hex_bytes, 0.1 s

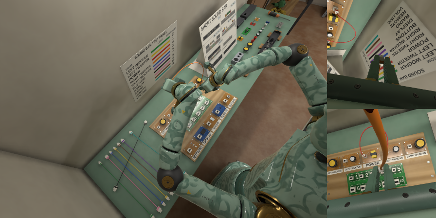R 164 682 511, -40 86 32, 63 0 78, 11. L -14 556 437, -36 62 70, -81 -57 9, 11. Base. Camera 869, -6 87 49, 100 6 0

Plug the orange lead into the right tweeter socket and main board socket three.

788844885800800800FFF89876183E8178B1633FF9800800800
